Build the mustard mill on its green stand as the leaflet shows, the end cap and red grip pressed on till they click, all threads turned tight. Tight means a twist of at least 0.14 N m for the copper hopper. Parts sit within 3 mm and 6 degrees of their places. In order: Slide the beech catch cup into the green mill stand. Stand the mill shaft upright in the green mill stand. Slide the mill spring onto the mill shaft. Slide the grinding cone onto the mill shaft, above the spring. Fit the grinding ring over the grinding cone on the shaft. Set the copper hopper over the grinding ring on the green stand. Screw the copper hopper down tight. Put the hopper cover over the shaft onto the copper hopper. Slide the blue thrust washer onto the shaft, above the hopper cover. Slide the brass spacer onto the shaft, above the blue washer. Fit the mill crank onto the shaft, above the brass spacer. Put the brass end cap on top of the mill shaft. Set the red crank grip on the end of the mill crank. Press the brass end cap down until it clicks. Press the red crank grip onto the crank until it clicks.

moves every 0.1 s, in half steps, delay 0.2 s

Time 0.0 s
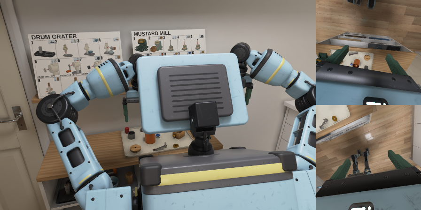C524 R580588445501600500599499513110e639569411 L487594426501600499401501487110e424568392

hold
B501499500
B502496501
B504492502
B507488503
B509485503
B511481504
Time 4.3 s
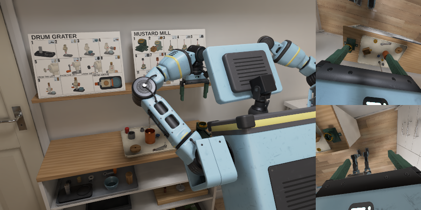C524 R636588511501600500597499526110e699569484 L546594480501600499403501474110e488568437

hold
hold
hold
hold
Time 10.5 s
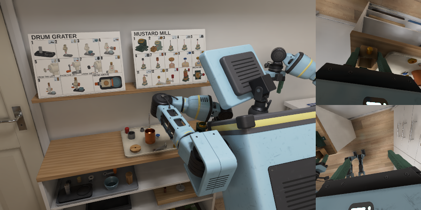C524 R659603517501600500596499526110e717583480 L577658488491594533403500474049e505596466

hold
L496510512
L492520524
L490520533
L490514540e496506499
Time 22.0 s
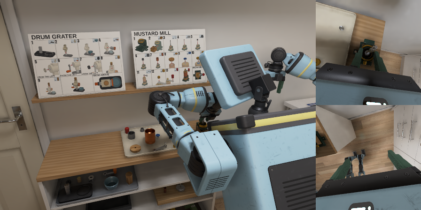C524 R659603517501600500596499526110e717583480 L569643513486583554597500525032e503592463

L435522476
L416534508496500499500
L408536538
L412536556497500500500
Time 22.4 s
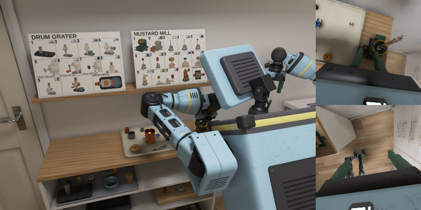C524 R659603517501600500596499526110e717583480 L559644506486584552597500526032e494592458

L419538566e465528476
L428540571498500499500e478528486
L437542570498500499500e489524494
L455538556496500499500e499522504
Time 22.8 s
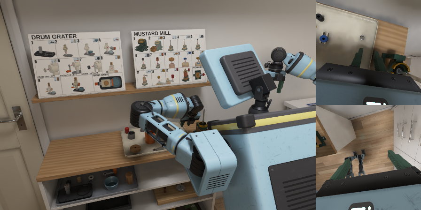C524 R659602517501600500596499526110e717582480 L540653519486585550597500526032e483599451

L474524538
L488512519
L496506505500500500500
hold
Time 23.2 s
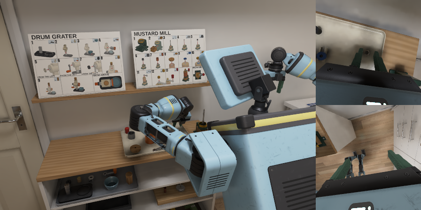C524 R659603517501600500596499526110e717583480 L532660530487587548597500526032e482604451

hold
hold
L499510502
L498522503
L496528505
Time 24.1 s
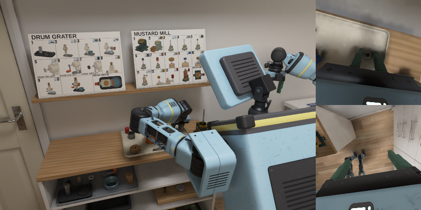C524 R659603517501600500596499526110e717583480 L531666531487587548597500526032e482607452

hold
L500500500500500500479
hold
hold
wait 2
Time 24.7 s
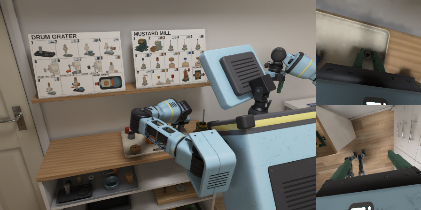C524 R659603517501600500596499526110e717583480 L531666531487587548597500526018e482607452

L500500500500500500493
L500500500500500500504
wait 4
L501488498
L504472495
L518456483
L533446470
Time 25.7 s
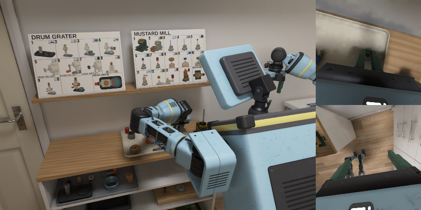C524 R659603517501600500596499526110e717583480 L531665531487587548597500526017e482607452

L548432454
L557422443e514450501
L560420438500500500500e519446502
L562420439e523444503
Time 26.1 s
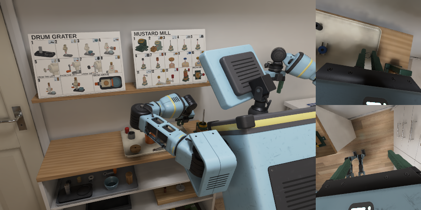C524 R659603517501600500596499526110e717583480 L538653524487586549597500526017e483601451

L565420444
L571420453
L578424474494498498500
L578430497490500497500
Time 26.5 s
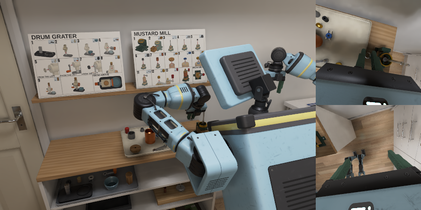C524 R659603517501600500596499526110e717583480 L551635511487586549597500526017e488589452

L563450516497500500500
L542472527506500502500e545476514
L520488520507500500500
hold
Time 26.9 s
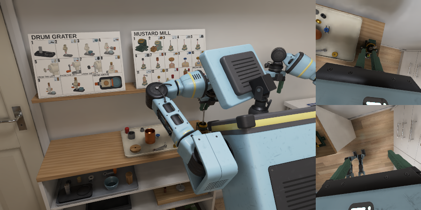C524 R659603517501600500596499526110e717583480 L567620509487588545596500526017e501580457

hold
hold
L500500500
hold
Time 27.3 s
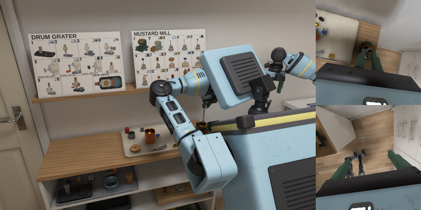C524 R659603517501600500596499526110e717583480 L569619511487587548596500526017e504578458

hold
L498504516
L496508532500502500500
L497516528
L498526516
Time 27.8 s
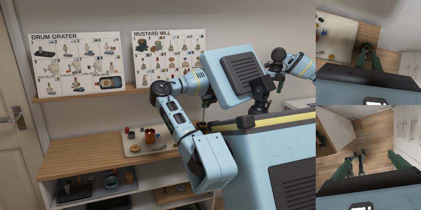C524 R659603517501600500596499526110e717583480 L569619514487587548596500526017e505578458

L500538507
L500548503
L500556500
L500564500
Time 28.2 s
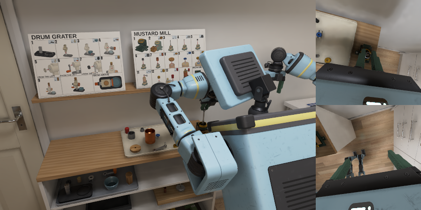C524 R659603517501600500596499526110e717583480 L569626517487587548597500526017e505582460

L500564500e494526508
L500560500e495522506
L500548500
L500536500
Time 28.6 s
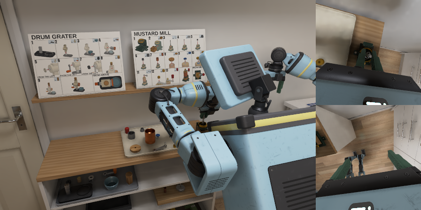C524 R659603517501600500596499526110e717583480 L569640517487587548597500526017e504588463

L500530500
L500522500
L500512500
L500504500
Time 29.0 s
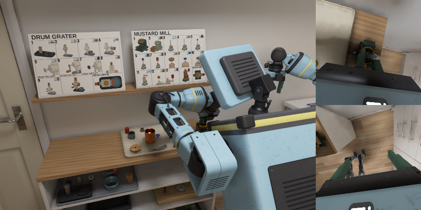C524 R659603517501600500596499526110e717583480 L569648517487587548597500526018e503593464

hold
hold
hold
L502500501500500500510
L502500501500500500504
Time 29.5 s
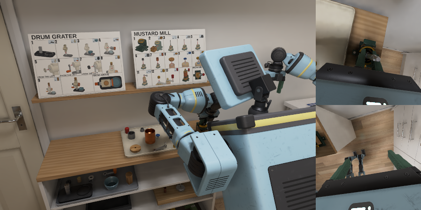C524 R659603517501600500596499526110e717583480 L569649517487587548597500526017e503593464

hold
hold
L502494501
L502482501
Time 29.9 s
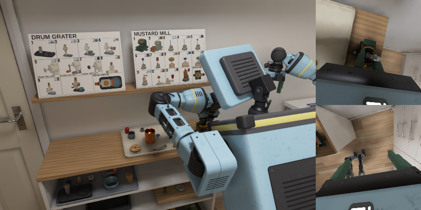C524 R659603517501600500596499526110e717583480 L569649517487587548597500526020e503593464

L503478502
hold
L500498500
hold
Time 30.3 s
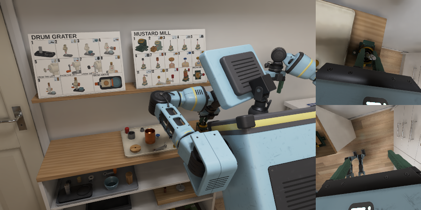C524 R659603517501600500596499526110e717583480 L569646517488587548597500526021e503592464

hold
L502484484500500500521
L506468466
L506462449
L497468438
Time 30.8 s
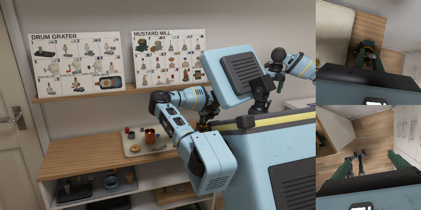C524 R659603517501600500596499526110e717583480 L569644516488587548597500526030e503591463

L467490447503498500500e462486471
L436514466504494501500e445500463
L410526486504494501500
L396528501503494502500
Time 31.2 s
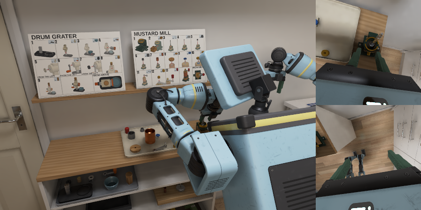C524 R659603517501600500596499526110e717583480 L567638504487586549597499526042e498587459

L392526513502494501500
L391524520500494500500
L392522523500494500500e442528438
L392520526499494502500e451520440
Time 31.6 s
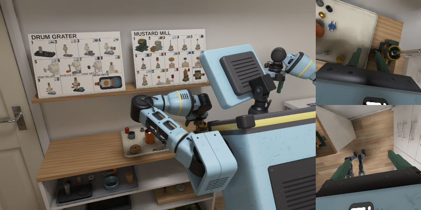C524 R659603517501600500596499526110e717583480 L545644504484585551595499530042e482593448

L394516530497494500500
L394516533498494499500
L395518533498494499500
L396520534497494500500
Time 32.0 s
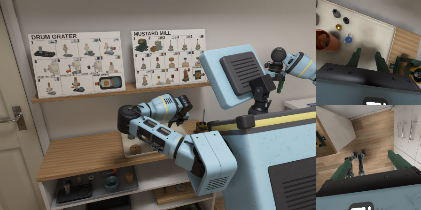C524 R659603517501600500596499526110e717583480 L521648510482585549594500535042e471598435

L398522538497494500500
L398524541498494499500e491514486
L401526540498494499500e498508499
L410528539498494499500
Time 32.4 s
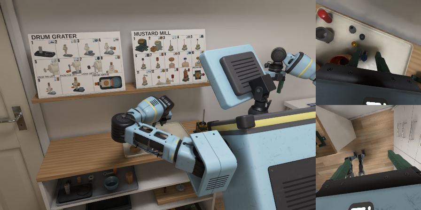C524 R659603517501600500596499526110e717583480 L498653518481586547592500539042e466604428

L433526532500494500500
L457520523502494501500
L480510513
hold
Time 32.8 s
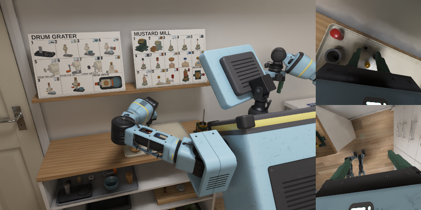C524 R659603517501600500596499526110e717583480 L479659526479587545590499543042e466606428

L500498500500500500500
L500500500
hold
hold
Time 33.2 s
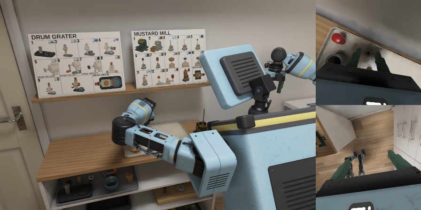C524 R659603517501600500596499526110e717583480 L476660528478587545590499544042e466607429

hold
L501510506
L500522510
L498528509
L499526504
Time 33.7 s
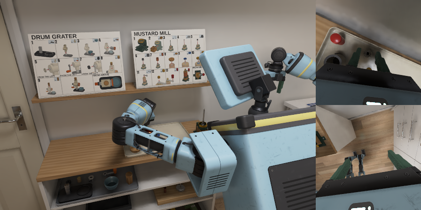C524 R659603517501600500596499526110e717583480 L476662529479587545590499544042e466607430

L499514502
L500504500
hold
hold
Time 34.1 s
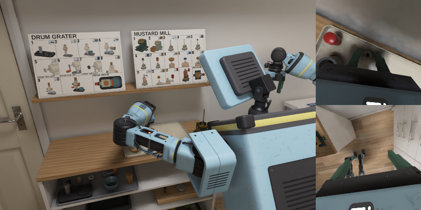C524 R659603517501600500596499526110e717583480 L476666530478587545590499544042e467609431

L500500500500500500497
hold
L500500500500500500497
hold
L500500500500500500497
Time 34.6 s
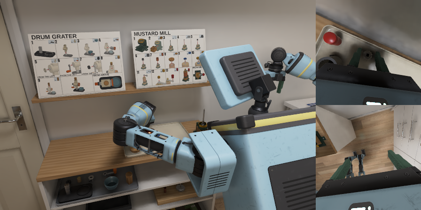C524 R659603517501600500596499526110e717583480 L476666530478587545590499544037e467609431

hold
L500500500500500500497
hold
L500500500500500500497
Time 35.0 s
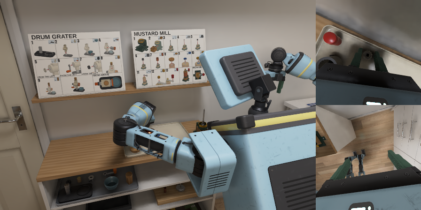C524 R659603517501600500596499526110e717583480 L476666530478587545590499544031e467609431

hold
L500500500500500500497
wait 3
L504480498
L512462497
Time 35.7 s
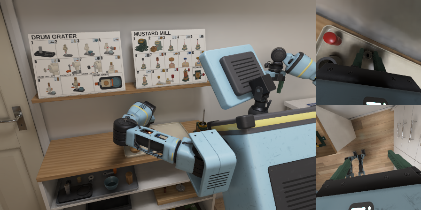C524 R659603517501600500596499526110e717583480 L476666530478587545590499544028e467609431

L543454487
L577456475502502501500e502472497
L597458466502504501500
L603462461502504501500
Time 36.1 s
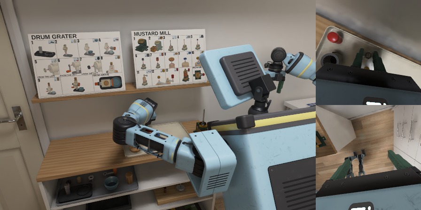C524 R659603517501600500596499526110e717583480 L480660528479587545590499544028e467607431

L604464456502506501500
L604462456502506501500
L602458455501506498500e517468518
L602454455501508498500e523462523
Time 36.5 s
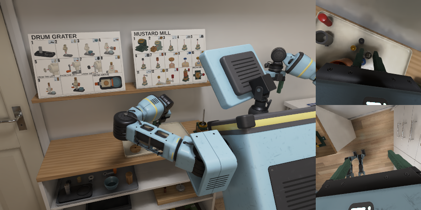C524 R659603517501600500596499526110e717583480 L502651520479586547591500541028e468602431

L601452457500508500500e530460530
L600450461500508500500
L603444468498508499500
L603442473498508499500
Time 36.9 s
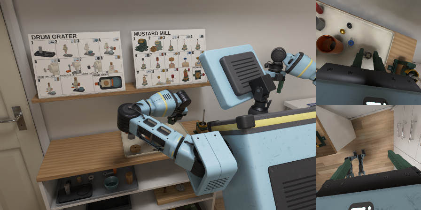C524 R659603517501600500596499526110e717583480 L525641509482585549593499536028e473594436

L604442486497508500500e565446547
L603444501496508499500e575450550
L603450521497508498500e581462552
L598462537498508499500e584470549
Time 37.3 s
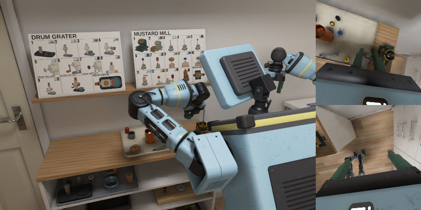C524 R659603517501600500596499526110e717583480 L547628504485585550595500530028e485584446

L575476537
L550486530
L522494517
L505498506
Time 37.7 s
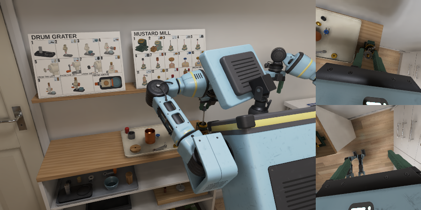C524 R659603517501600500596499526110e717583480 L568620509487587548597500526028e502577456

hold
L500500500
hold
hold
